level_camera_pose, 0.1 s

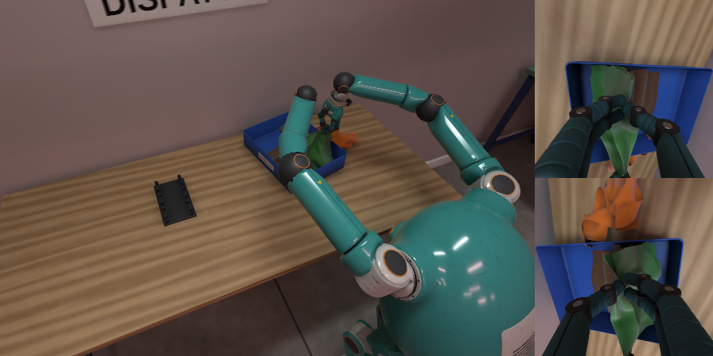R 236 802 1041, -12 97 19, 55 23 -80, 0, tips 0 -8 146, 12 8 146, -12 7 147. L 100 799 948, -12 98 18, -56 -22 80, 0, tips 0 6 146, 12 -6 147, -12 -6 147. Base. Camera 977, 1 72 69, 100 -1 0
R559700510488597519555523420000t500500500i500500500m500500500 L525700487488598518444478580000t500500500i500500500m500500500 B500500500

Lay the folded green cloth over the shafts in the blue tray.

R558702512487597521555525420000t500510496i500494498m500493497 L524701488487597520445476580000t500490495i500507497m500507497
